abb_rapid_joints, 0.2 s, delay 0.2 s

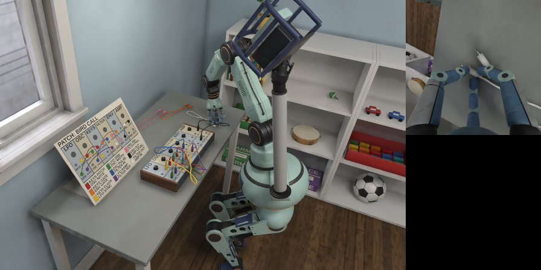R joints 54 26 111 2 49 -32, 192 -346 759, -24 11 -96, 88 -39 -27, 17, tips 0 -17 147, 14 8 146, -15 9 147. Torso joints 122. Base. Camera 155 1247 1787, 6 -81 -58, -99 -12 7
MoveAbsJ [53.6,26.0,110.8,2.4,49.4,-31.8], vmax, fine, tool0;
g_MoveTo 17.2;
Set_thumb [0.0,-16.6,146.6];
Set_index [13.9,8.0,146.3];
Set_middle [-14.8,8.7,147.0];
Set_torso [121.7];
Set_base [0.0,0.0,0.0];

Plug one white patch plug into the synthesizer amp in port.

MoveAbsJ [53.6,26.2,110.8,2.5,49.1,-31.9], vmax, fine, tool0;
g_MoveTo 18.5;
Set_thumb [0.0,-17.4,146.8];
Set_index [14.9,9.0,147.3];
Set_middle [-14.7,8.7,147.0];
